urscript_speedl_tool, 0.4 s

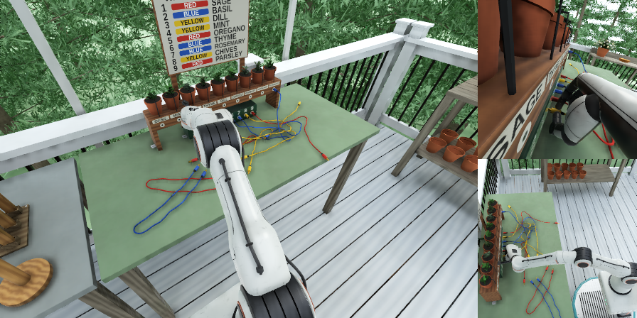R -94 697 957, -4 89 45, 85 -21 48, 0, tips 24 52 154, 26 79 156, 9 64 89, -15 61 79, -31 60 72. Base. Head -33 44. Camera 721, 0 69 72, 100 0 0

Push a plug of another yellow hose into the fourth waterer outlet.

speedl(in_tool([0.004, 0.000, 0.001, 0.00, 0.00, 0.00]), a=5)
rq_move(254)
set_thumb([0.001, 0.012, -0.007])
set_index([0.001, -0.013, -0.007])
set_middle([0.000, 0.000, 0.000])
set_ring([0.000, 0.000, 0.000])
set_little([0.000, 0.000, 0.000])
set_base([0.000, 0.000, 0.000])
set_head([0.00, 0.00])
